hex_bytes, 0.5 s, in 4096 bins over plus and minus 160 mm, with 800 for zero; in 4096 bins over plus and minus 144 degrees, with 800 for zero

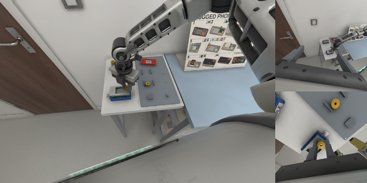R -53 406 297, 0 100 0, 88 0 -48, 25. L -311 -81 61, 17 58 80, 95 10 -28, 110. Base. Head -17 56. Camera 1329, 0 83 56, 100 0 0

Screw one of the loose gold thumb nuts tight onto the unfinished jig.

801805802800800814AB7800800800800800800000800800800800800
